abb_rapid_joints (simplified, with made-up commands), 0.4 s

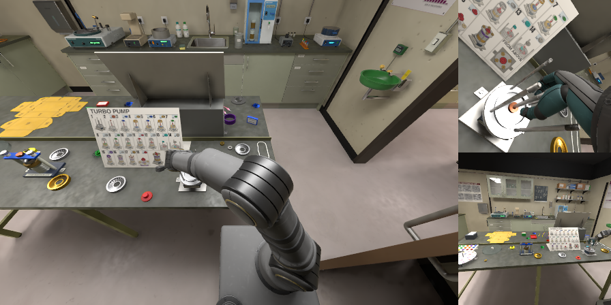R joints -64 23 -13 104 -43 37 84, 412 337 128, 2 0 -100, 100 2 2, 37, tips 13 14 105, 18 64 106, 3 64 105. Torso joints 570. Base. Head 0 50. Camera 17 160 688, 64 0 -77, 0 -100 0
MoveAbsJ [-63.9,23.1,-12.9,103.6,-43.3,36.7,83.6], v10, fine, tool0;
g_MoveTo 37.0;
Set_thumb [12.8,14.2,105.0];
Set_index [17.7,63.8,105.6];
Set_middle [3.4,63.8,105.3];
Set_torso [570.2];
Set_base [0.0,0.0,0.0];
Set_head [0.1,50.0];

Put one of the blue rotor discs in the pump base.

MoveAbsJ [-60.5,16.7,-8.9,92.8,-34.9,48.5,66.7], v300, fine, tool0;
g_MoveTo 36.7;
Set_thumb [13.0,13.9,105.1];
Set_index [17.6,63.9,105.6];
Set_middle [3.5,63.9,105.3];
